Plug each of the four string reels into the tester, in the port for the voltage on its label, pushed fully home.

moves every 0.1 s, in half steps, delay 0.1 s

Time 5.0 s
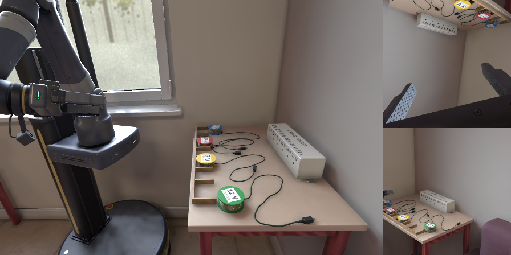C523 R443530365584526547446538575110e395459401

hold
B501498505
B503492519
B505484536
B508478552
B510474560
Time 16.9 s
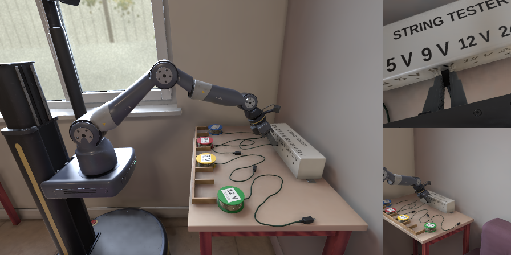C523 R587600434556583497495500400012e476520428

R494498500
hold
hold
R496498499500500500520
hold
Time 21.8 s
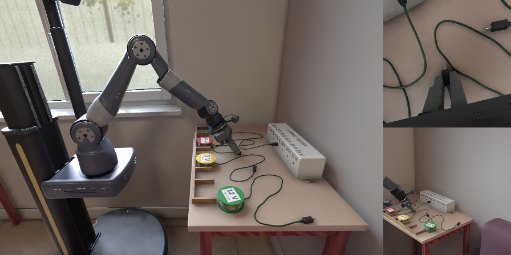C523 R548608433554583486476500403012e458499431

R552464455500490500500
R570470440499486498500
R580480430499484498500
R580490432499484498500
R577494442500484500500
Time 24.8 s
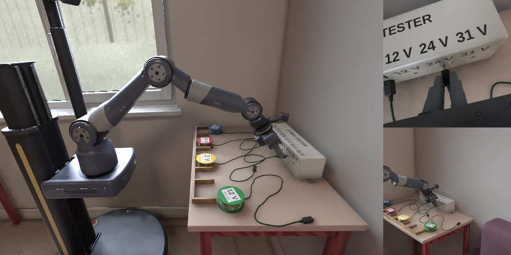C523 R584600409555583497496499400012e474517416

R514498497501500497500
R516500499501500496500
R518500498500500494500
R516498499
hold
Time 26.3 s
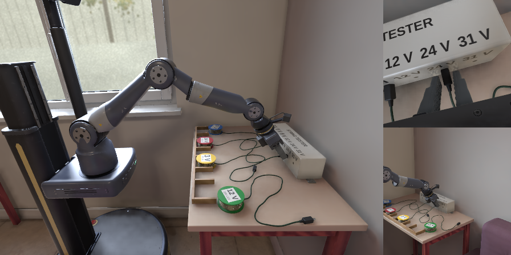C523 R585601409556583497496499400026e475518416

hold
hold
R496496499
R487480500
R479464501500496500500
R475456502500486500500
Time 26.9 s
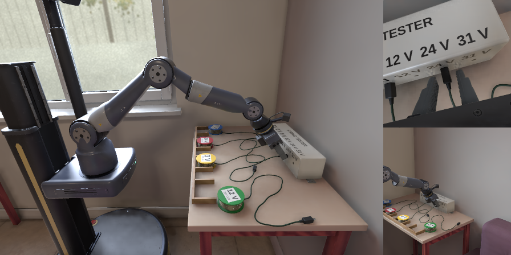C523 R584599409556583497496499400032e474516416

R473460503500476500500
R473462503500468500500
R475464502502464499500
R473468501502462499500
R469472496500464500500
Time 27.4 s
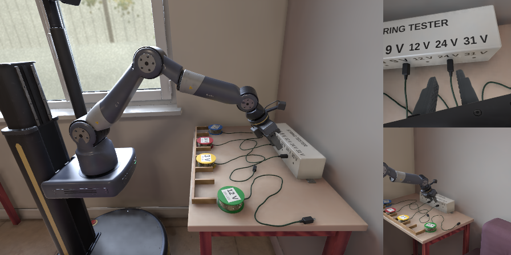C523 R578589410555583510519500402032e467508413

R467480490501464502500
R467486484500464500500
R468494479500462500500
R467502477500462500500
R468510475500464500500
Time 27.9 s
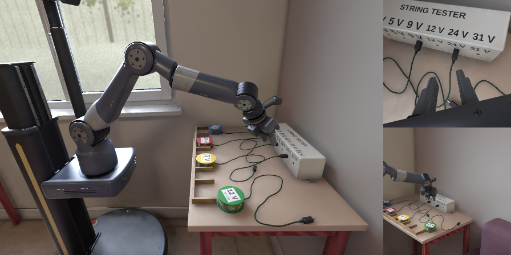C523 R569584407548583528551500414032e464505407

R470514474500464500500
R472516474500462500500
R474518475502464499500
R473518476502464499500
R472516474500464500500
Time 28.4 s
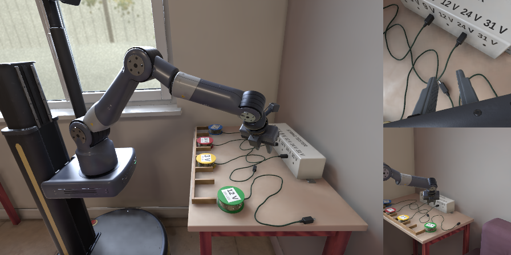C523 R562588400536582544577500436032e466510399

R474514475500466500500
R478514478500470500500
R482512483500478500500
R485508486500484500500
R491504492500492500500
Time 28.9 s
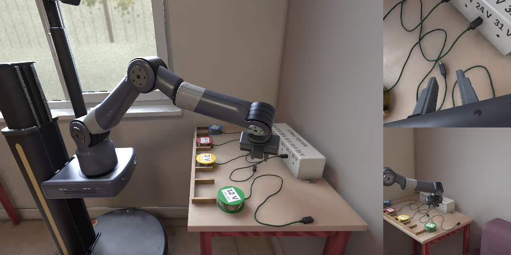C523 R556592394522582552592500461032e469516393

hold
hold
hold
R498510513
R498526526
R499538534498502501500
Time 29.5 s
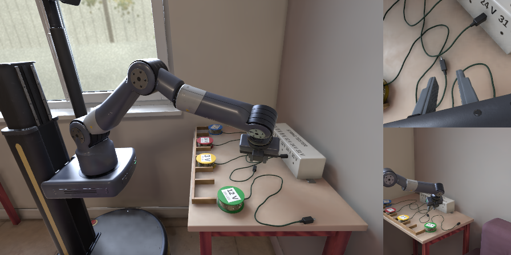C523 R555594394520582553593500464032e469517392

R500544536
R502544531500502500500
R501540521
R500530513
R500522506
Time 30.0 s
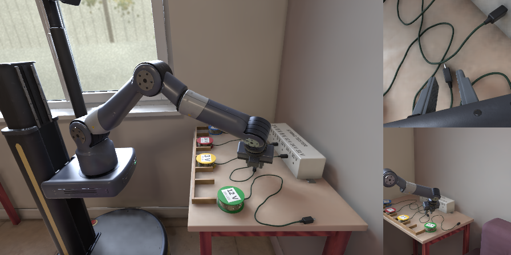C523 R556605402520583553593501463032e472519395

R501510502
hold
R498498501
R498498501
R498498501500502500468
hold
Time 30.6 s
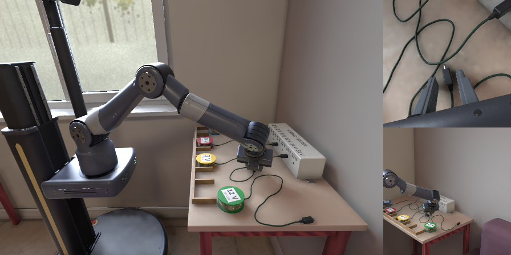C523 R556609403521583553593501463032e473521396

hold
hold
hold
hold
R500494500
R500478500499502498500
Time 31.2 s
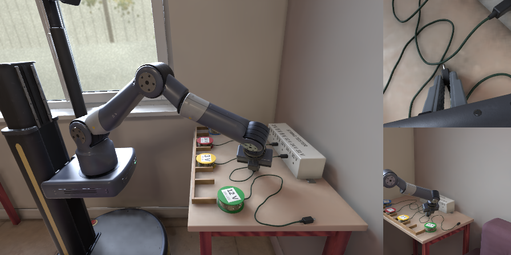C523 R556609403521583552592501462012e473520396

R501460504499506498500
R504446511500516500500
R508444523500526500500
R514450542500532500500
R518462557500536500500
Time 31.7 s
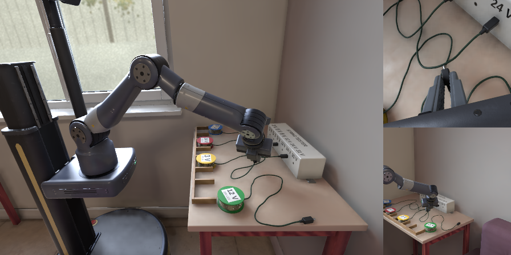C523 R557598405527583549588500452012e468513399

R521478567501536497500
R521490567501536497500
R521498567500536500500
R521500569499534498500
R521502569501534497500
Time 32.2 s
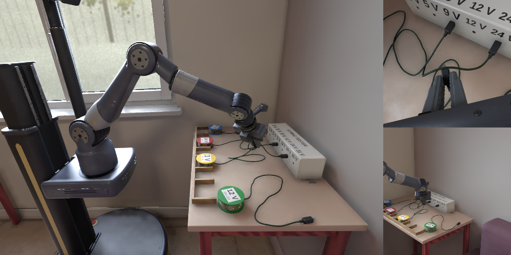C523 R563593423542582538566500425012e464505411

R521502567502536499500
R520502569502536499500
R520502569501536497500
R520502569501536497500
R520500571502536499500
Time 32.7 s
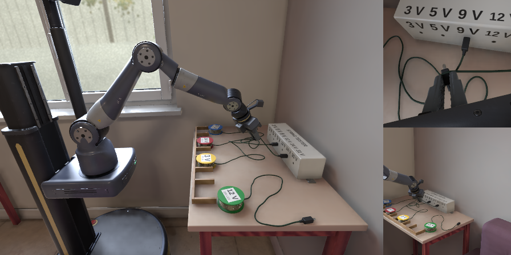C523 R569595441553582522538499408012e465505424

R522504571502534499500
R523506568500534500500
R528512558500532500500
R530514545501528497500
R530518526502520499500
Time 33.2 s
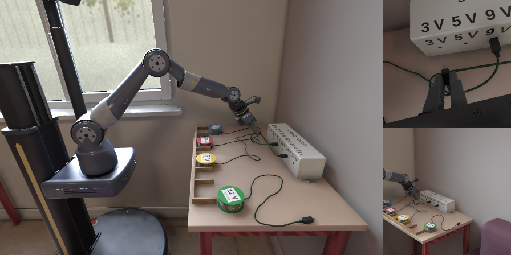C523 R576597458558582503506499400012e469512438

R527516510502512499500
R517512500500506500500
R504504499500502500500
hold
hold
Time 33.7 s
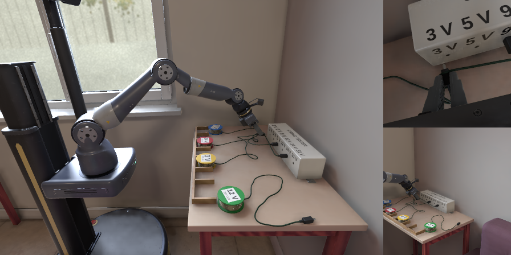C523 R582600462558581497495499400012e473519442

R493496498502504506500
R484496497504510511500
R476494498505514520500
R470494498507518525500
R467492496507520527500
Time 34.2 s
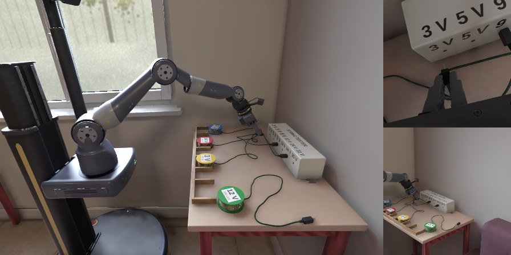C523 R579600462552585495489501401012e473519442

R465492497508522529500
R467492496508522529500
R467492496508522529500
R469492496507520527500
R472494497507518525500
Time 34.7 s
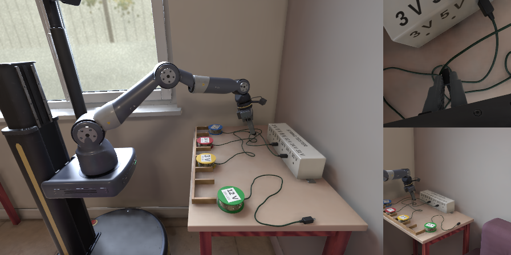C523 R570598462527596493469502405012e475523442

R478496497505514520500
R484496497505510513500
R489496498
hold
hold
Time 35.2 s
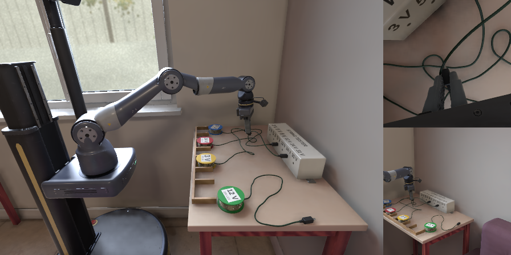C523 R565597461511599495458500409012e478528442

hold
R497498499500500500500
R485494505501498502500
R470488512501496504500
R457476517501494504500
R450468521502492506500
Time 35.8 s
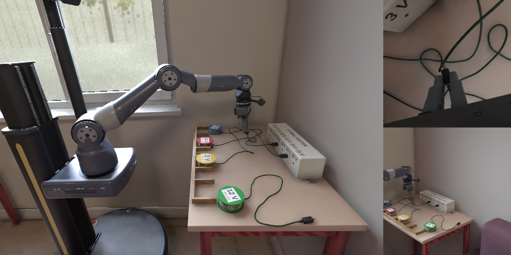C523 R561596463509600496459500409012e476525442

R458456521503492508500
R472448516503492508500
R484454508502494506500
R491466505501496504500
R496480501
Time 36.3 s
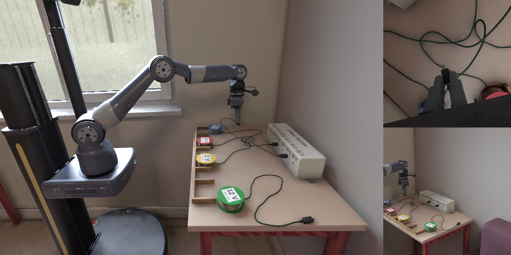C523 R553584467504600498466500406012e471517443

R497492499500498500500
hold
hold
hold
R507504496500498494500
R516510492498494488500
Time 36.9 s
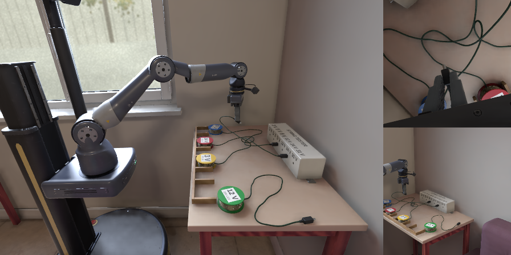C523 R553583468504600498467499406012e471516443

R526514489497490480500
R532516489495488474500
R538516487494486470500
R540518486493486468500
R540520486495484468500
